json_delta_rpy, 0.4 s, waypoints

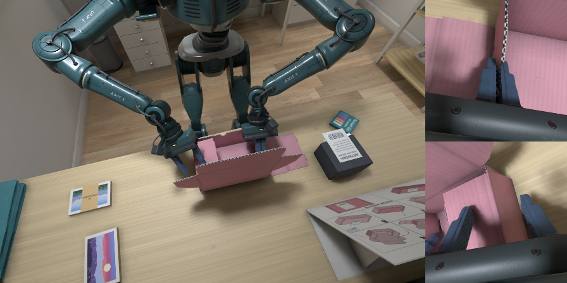R 539 -135 83, 55 34 -76, 0 -91 -41, 62. L 510 98 33, 63 1 -78, 1 -100 0, 3. Base. Camera 814 -71 697, -51 1 -86, 14 99 -7

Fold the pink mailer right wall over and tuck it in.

{"right": {"position": {"x": -0.4, "y": -1.5, "z": -4.4}, "rotation": {"roll": 7.6, "pitch": 0.6, "yaw": 0.3}}, "left": {"position": {"x": -4.4, "y": -7.3, "z": -5.0}, "rotation": {"roll": -0.4, "pitch": -0.3, "yaw": -2.5}, "grip": 0.00}}
